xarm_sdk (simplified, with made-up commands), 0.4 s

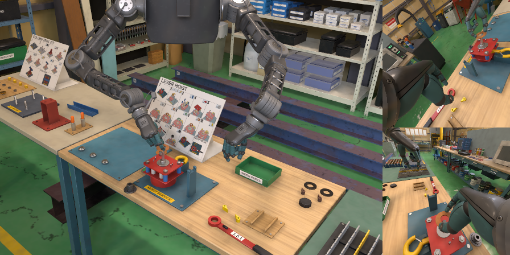R 501 -94 173, -8 48 -87, 99 12 -2, 20, tips 16 24 124, 15 72 125, 6 45 62, -10 43 56. L 667 165 215, -1 0 -100, -32 95 1, 17, tips 15 -25 125, 15 -70 125, 6 -43 74, -10 -40 66. Base. Camera 1833 -68 947, -88 6 -46, 6 100 2
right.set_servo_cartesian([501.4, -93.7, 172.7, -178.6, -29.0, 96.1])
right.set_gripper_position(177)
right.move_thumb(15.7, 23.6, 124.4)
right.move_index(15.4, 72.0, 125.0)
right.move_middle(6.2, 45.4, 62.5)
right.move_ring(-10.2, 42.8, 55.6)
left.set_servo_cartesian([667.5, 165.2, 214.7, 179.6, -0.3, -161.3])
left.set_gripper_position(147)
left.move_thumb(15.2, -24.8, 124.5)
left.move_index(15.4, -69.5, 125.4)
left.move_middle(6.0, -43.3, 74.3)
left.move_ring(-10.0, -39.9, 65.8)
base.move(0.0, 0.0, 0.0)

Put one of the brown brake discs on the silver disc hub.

right.set_servo_cartesian([501.5, -93.7, 165.7, -178.7, -29.0, 96.0])
right.set_gripper_position(46)
right.move_thumb(16.3, 32.4, 122.4)
right.move_index(16.3, 63.6, 123.2)
right.move_middle(6.2, 45.4, 62.4)
right.move_ring(-10.2, 42.9, 55.5)
left.set_servo_cartesian([667.3, 165.0, 214.6, 179.7, -0.3, -161.3])
left.move_thumb(15.1, -25.0, 124.5)
left.move_index(15.1, -68.9, 125.4)
left.move_middle(5.9, -43.5, 73.9)
left.move_ring(-10.0, -40.0, 65.7)
base.move(0.0, 0.1, 0.0)
